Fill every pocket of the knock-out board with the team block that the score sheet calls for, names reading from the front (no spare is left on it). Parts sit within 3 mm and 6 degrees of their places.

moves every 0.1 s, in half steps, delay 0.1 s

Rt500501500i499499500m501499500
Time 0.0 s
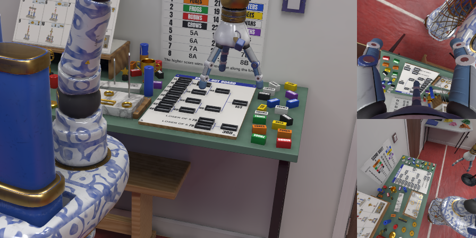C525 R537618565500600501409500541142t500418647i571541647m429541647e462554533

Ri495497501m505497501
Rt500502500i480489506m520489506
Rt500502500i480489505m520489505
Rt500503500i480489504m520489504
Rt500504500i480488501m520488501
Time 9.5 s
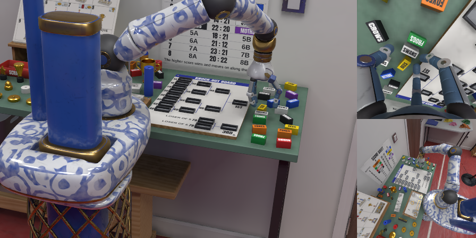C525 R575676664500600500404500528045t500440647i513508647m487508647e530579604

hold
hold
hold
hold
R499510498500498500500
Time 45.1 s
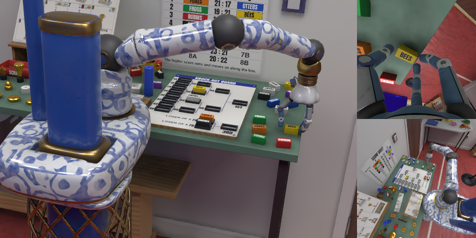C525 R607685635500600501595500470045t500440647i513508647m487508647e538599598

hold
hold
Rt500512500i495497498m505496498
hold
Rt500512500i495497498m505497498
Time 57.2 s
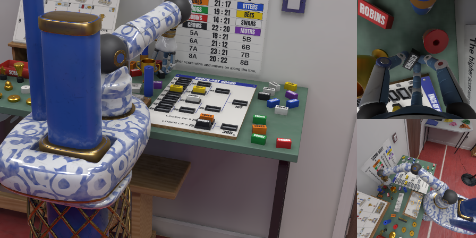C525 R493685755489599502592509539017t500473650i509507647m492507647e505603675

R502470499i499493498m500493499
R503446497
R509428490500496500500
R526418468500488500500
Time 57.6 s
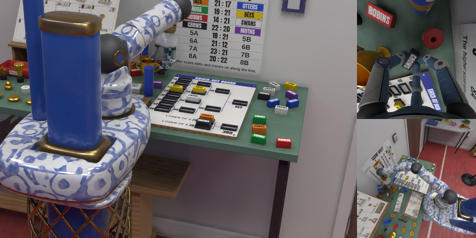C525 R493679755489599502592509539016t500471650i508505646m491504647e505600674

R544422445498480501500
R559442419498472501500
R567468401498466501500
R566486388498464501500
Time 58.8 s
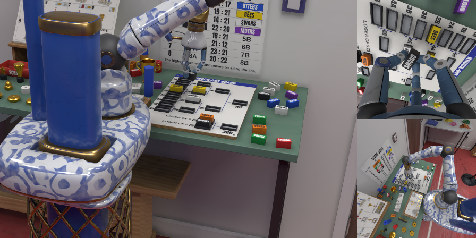C525 R518665689493600496543507590016t500471650i508504646m491504647e527574612

R488568394496472502500
R488552429498480501500
R492530464499490503500
R496514486498496501500
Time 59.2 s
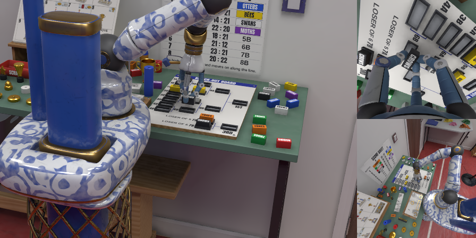C525 R516676671494600494527507596016t500471650i508504646m491504647e528575603

hold
hold
hold
R501502502498500501500
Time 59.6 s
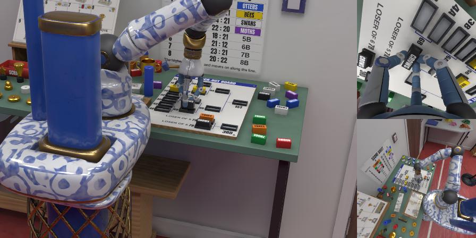C525 R516678669493600493525508596016t500471650i508504646m491504647e529576602

R502506504493500499500
R502508504492500497500
R499508503495500498500
R498510501
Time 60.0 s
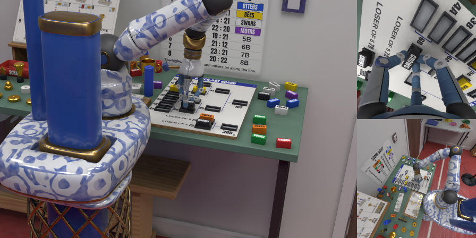C525 R516680669494599489525512596016t500471650i508504646m491504647e529577606

R500510500
R500510500
R500512500
R502510499
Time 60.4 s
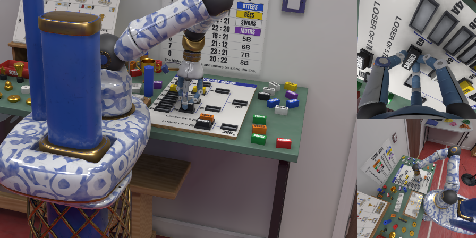C525 R516682669494599489526512596016t500470650i509504647m492504646e530578607

R502506499
R500500500i500502501m499503501
Ri499503501m498504501
R502500499i499504501m497504501
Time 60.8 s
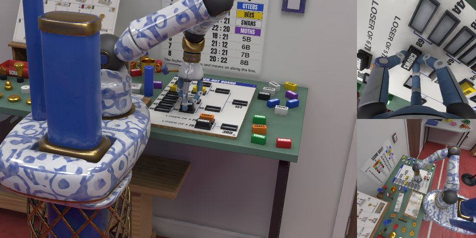C525 R516682669494599489526512596016t500470650i509504647m492504646e530578607

hold
Ri500500499m497500501
Ri501497499m498497501
R503500501
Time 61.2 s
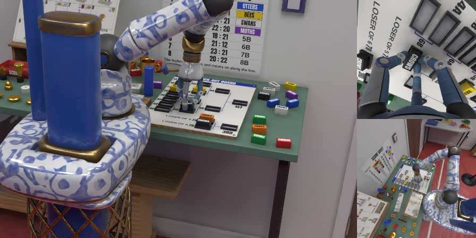C525 R516682669494599489526512596018t500472650i508508647m491507647e530578607

R503492501i501496500m502496500
R501488502i500494500m502495499
R500490500i500493499m504493497
R500496500i499493499m503493497
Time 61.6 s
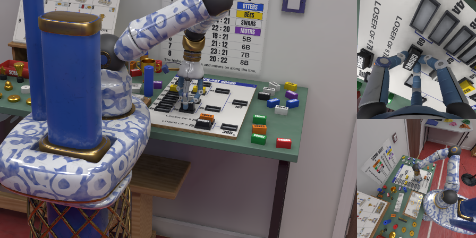C525 R516680669495599489526512596017t500472650i509506647m491506648e529577606

Ri498493497m502492497
Ri497494497m501493497
R500500500501502502500
R504500498508504508500
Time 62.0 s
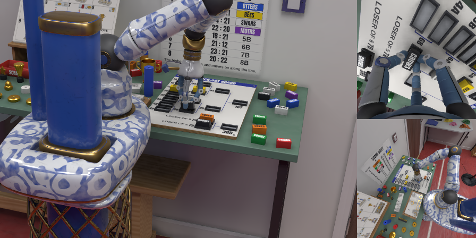C525 R516680669494599489526512596016t500471650i509504647m491504647e529577606

R506498498512506512500
R505496496513508516500
R504498498512508514500
R502502499
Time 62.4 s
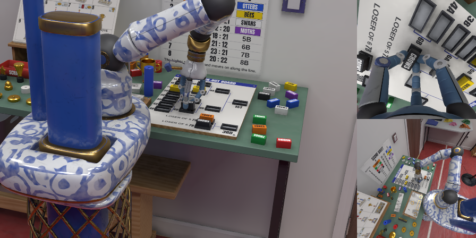C525 R517680669485599498530507595017t500470650i508504646m491504646e531581597

R500504500
R498504501
R500506500
R500508500
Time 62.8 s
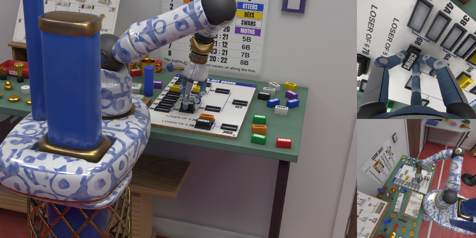C525 R517681669483599499530506595017t500470650i508504646m491504646e531581597

R500510500
R500514500
R502514499
R500500500i500502501m499502502
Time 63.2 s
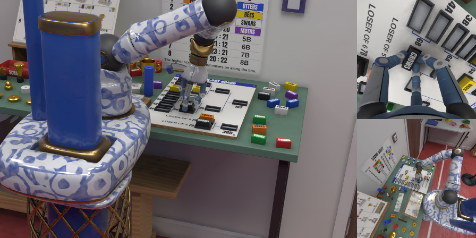C525 R517682669483599499531506595015t500470650i509503646m493503645e531582597

R500498500i500504501
Ri500505501m498503502
Ri500503500m497502502
Ri500500499m495500502
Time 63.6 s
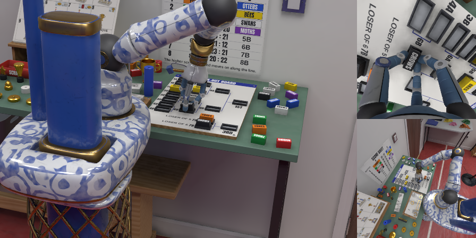C525 R517682669483599499531506595016t500472650i509507647m493506646e531582597

Ri500498499m494499502
Ri500497499m493497502
R501496502i500498500m493498502
R501490502i500497500
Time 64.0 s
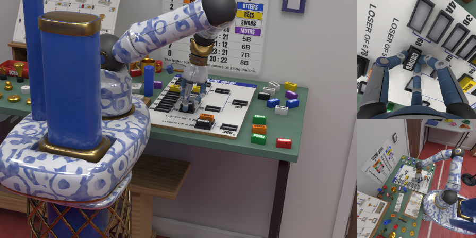C525 R517682669483599499530506595018t500472650i509507647m491506647e531582597

R501490502i499495500m494497502
R500494500i499493499m499495500
Ri498492498m503493498
Ri498492497m506494496
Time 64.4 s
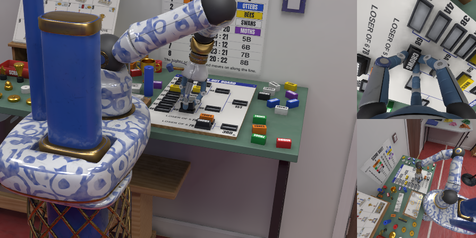C525 R517680669483599499530506595020t500472650i509506648m487506649e531581597

Rm506495496
R502498499506500504500
R502498499514498507500
R501498497519498509500
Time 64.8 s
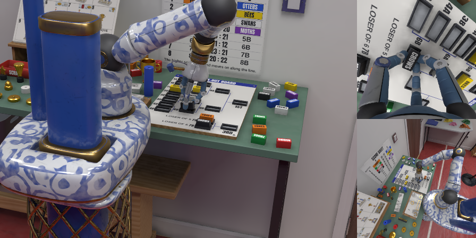C525 R517680669480598504530502595017t500471650i508504647m491505647e531583593

R501496497517498510500
R499500498512500508500
R500504500
R500506500
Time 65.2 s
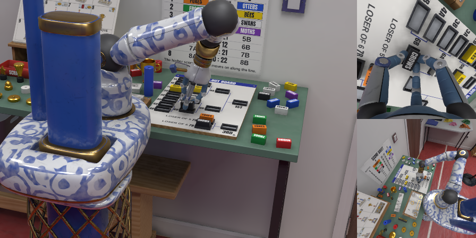C525 R517680669475596513530495595017t500471650i508504647m491505646e531586587

R500504500
R500506500
R500510500
R498512501
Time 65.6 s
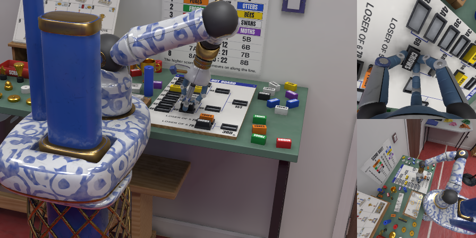C525 R517681669475596513530495595016t500470650i508503646m491504646e531587587

R498512501i501502500m500501501
R500498500t500506499i501504501m499502502
Ri502504501
Ri502502501m498499501
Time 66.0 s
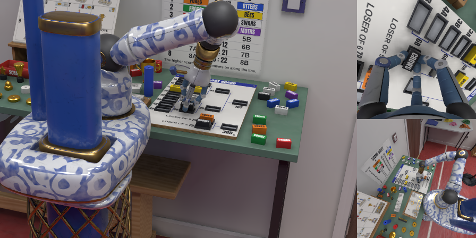C525 R517681669475596512530495595018t500472650i509507647m492507647e531587587

Ri501500501m498497500
Ri500498500m498495499
hold
R501500502i499498499m501497498
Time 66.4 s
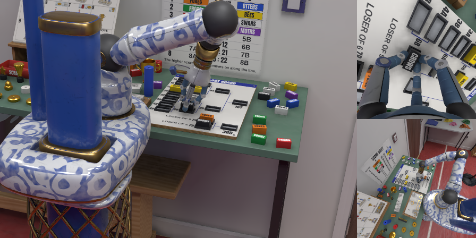C525 R517681669475596512529495595019t500472650i510507647m491507647e531587587

R501494502t500505499i498498499m501496498
R499490503i497496498m502495498
R498492501t500505499i497495498m503494498
Ri497493497m503493498
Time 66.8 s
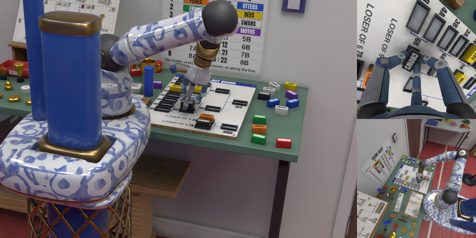C525 R517680669475596513530495595017t500472651i509506647m491505647e531586587

Ri497493497
Ri497493497
R500500500496498500500
R502500504487494501500
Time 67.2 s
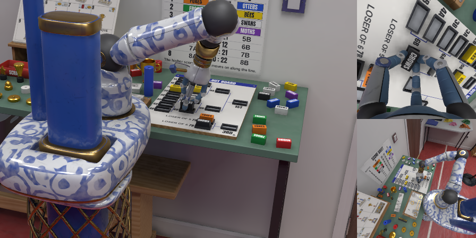C525 R517680669475596512529495595016t500470651i508504646m491504647e531586587

R500500506479492502500
R500502506475492502500
R501502502478494500500
R501500502489496500500
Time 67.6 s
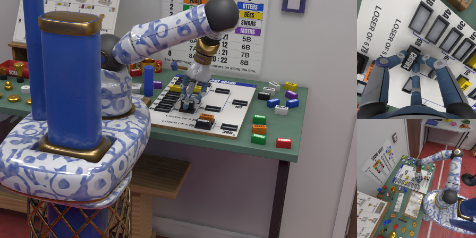C525 R517680669474596495524512596016t500470651i508504646m491504647e533586598

R500502500
R499506498
R500508500
R500510500
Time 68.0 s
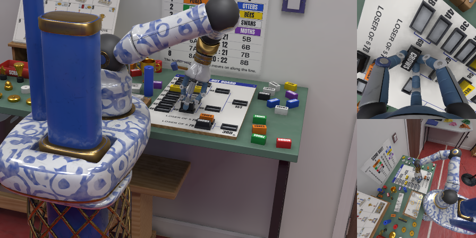C525 R517681669474596493523513596016t500470651i508504646m491504647e534586599

R498510501
R500500500i501502501m499502501
R498498501i501504502m498504502
Rt500507498i502506502m497505502
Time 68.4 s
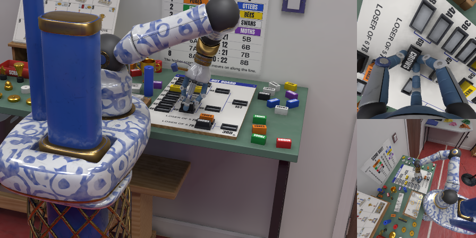C525 R517682669474596493523513596016t500470651i508504646m492505646e534586600

Rt500505499i502504501m496504502
Rt500505499i502501500m496502502
Ri500498499m496500502
Ri499497499m496498502
R501500502t500505499m496497502
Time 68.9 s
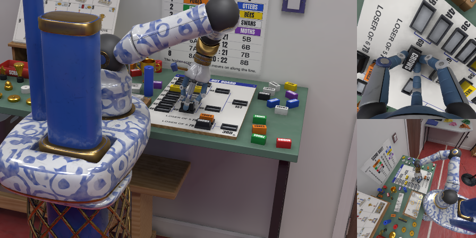C525 R517682669474596493523513596018t500472651i510508647m492507647e534586600

R500496500i499498500m495496502
R500494500i499497500m496496501
Ri499495499m497495499
Ri499493498m499496499
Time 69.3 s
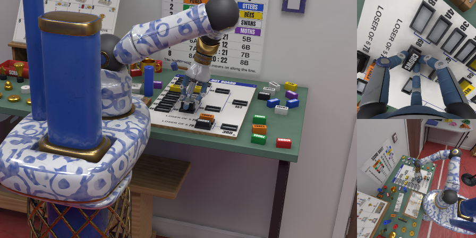C525 R517681669474596493523513596019t500472651i509507647m489505649e533586599

Ri499493497m501497498
Rm503498498
R500496500i499494498m505499498
R500492500
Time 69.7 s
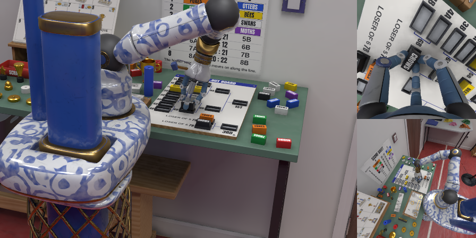C525 R517681669474596494523513596018t500471651i508505646m489505647e533586599

R498490494
R494490485
R490492472503498497500
R487496458504496494500
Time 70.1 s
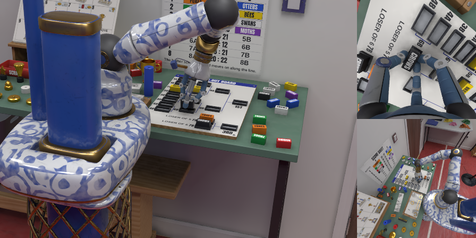C525 R516679667474596494523512597017t500471651i509505647m492506647e532583596

R484500450504496494500
R483506449505494496500
R486512456505496496500
R489516468503498497500
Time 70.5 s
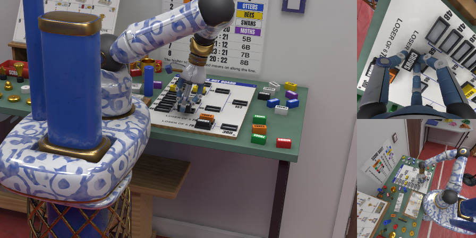C525 R513679658479598496520508598017t500471651i509505647m492505647e528580588

R495514483
R500506494500498500500
hold
hold
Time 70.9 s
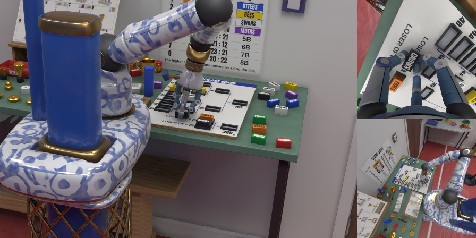C525 R512682654480598498519506598017t500471651i509505647m492505647e527579584

hold
R500502500
R499504498
R499506498
R500508500
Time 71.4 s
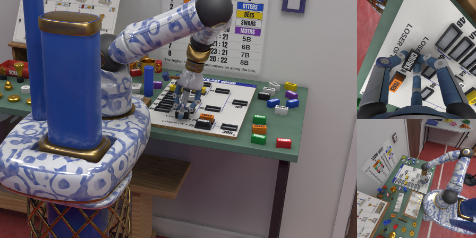C525 R512682653480598498519506598017t500471651i509505647m492505647e527580584

hold
hold
Rt500502499i502501500m498501500
Rt500495499i503502500m497502500
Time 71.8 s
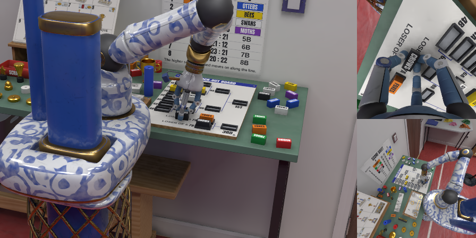C525 R512683653480598498519506598017t500471651i509504647m492506647e527580585

Rt500489502
Rt500489501i504501500m497501500
Rt500490501i503502500m497501500
R500500500t500497498i503502500m496501500
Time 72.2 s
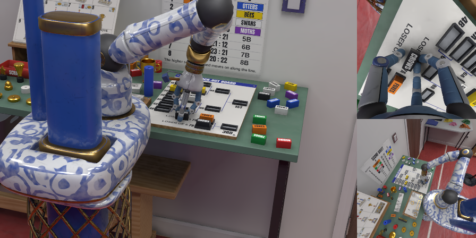C525 R512683653480598498519506598029t500460652i513506647m489507646e527580585

Rt500498498m496501500
Rt500498498
Rt500496498
Rt500495499
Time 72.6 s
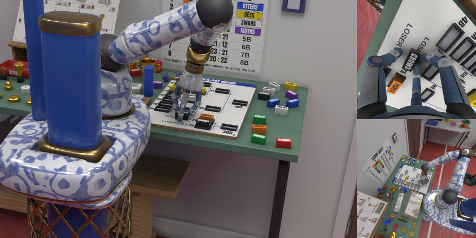C525 R512683653480598498519506598035t500457650i515508647m485508646e527580585

Rt500493499
Rt500492499
Rt500493499
Rt500493499
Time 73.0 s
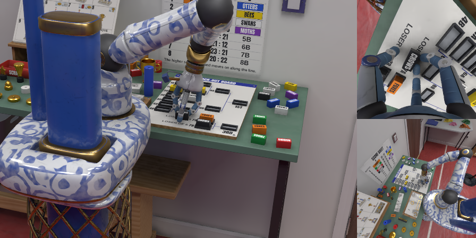C525 R512683653480598498519506598040t500450648i515508647m485508646e527580585

R499492507500506500500t500493499
R495480515499514498500t500494499
R488466524500532496500
R483460531500552494500e477456512
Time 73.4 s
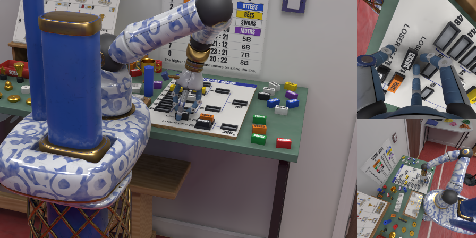C525 R512681655481598498523506597046t500441647i515508647m485508646e527578586

R484472528499570492500e471448519
R490488522498582490500e465442530
R497496508496586491500
R506498493494588492500
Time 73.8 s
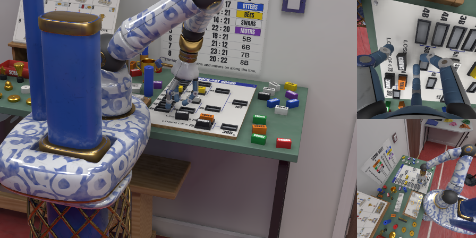C525 R509676661488599505567505574047t500440647i515508647m485508646e520567591

R519498477494588492500
R527498465492584492500
R532498456491576495500
R532498456492564497500
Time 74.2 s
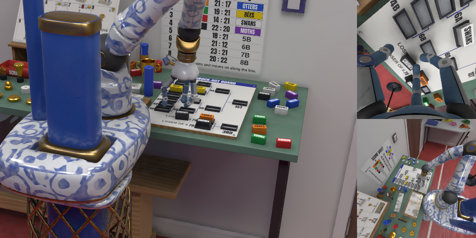C525 R512675657497600505598502519047t500440647i515508647m485508646e510556596

R524500468495542498500
R514500481497520499500
R505500491497508499500
hold
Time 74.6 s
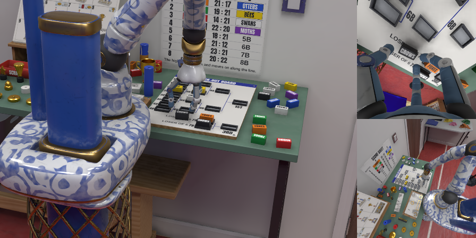C525 R518676650499600501599501485047t500440647i515508647m485508646e506552595

hold
hold
Ri498499500m502499500
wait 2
Ri499500500
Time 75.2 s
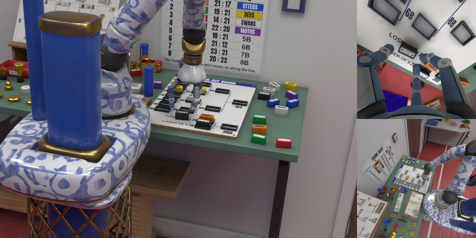C525 R518676649499600501599501484045t500440647i513508647m487507646e506552596

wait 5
R500508500
R500518500
R500524500
R500524500
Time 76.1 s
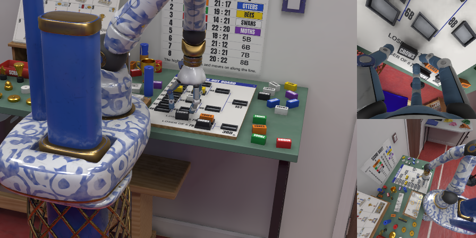C525 R518678649499600501599501484045t500440647i513508647m487507646e508554597

R500518500
R500510500
R500504500
hold
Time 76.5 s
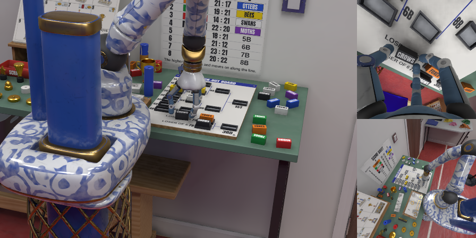C525 R518681649499600501599501484045t500440647i513508647m487507646e510555599

hold
Rt500512500i496498500m504498500
Ri495497499m505497499
Rt500512500i495497498
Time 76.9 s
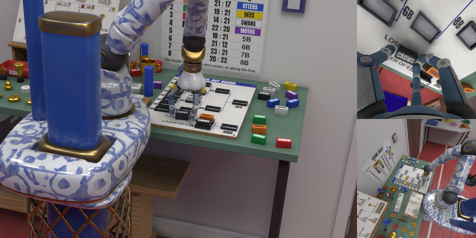C525 R518682649499600501599501484035t500448647i511506647m489506646e510555599

Rt500512499i494496497m506497497
Rt500512499i494495497m506496497
Ri495495497m505495497
Ri497494498m502495498
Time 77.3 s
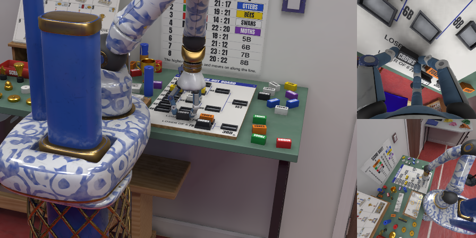C525 R518682649499600501599501484030t500451647i508507646m493507645e510555599

Ri498494498m500495499
Ri499494498
Rm499495499
hold
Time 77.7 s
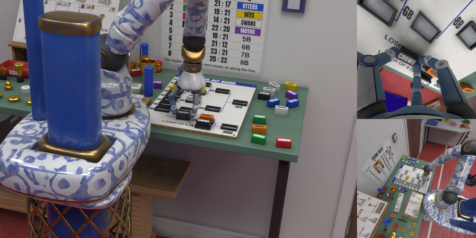C525 R518682649499600501599501484031t500451647i508507646m492506646e510555599

hold
R500494506500502500500
R504486514
R509474531501504502500
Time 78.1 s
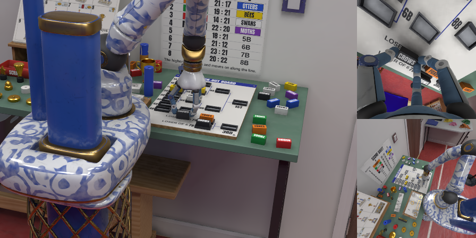C525 R518680651499600501599501483031t500451647i508507646m492506646e510555599

R512468549501504502500
R514482559499506503500
R513502557
R511510541500504500500
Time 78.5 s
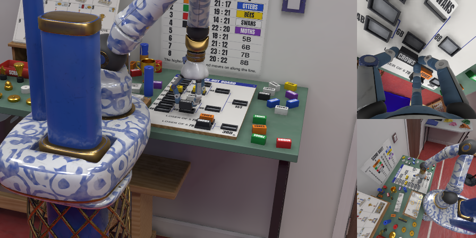C525 R520676661498600500598502480031t500451647i508507646m492506646e512556602

R507508521
R501504508
hold
hold
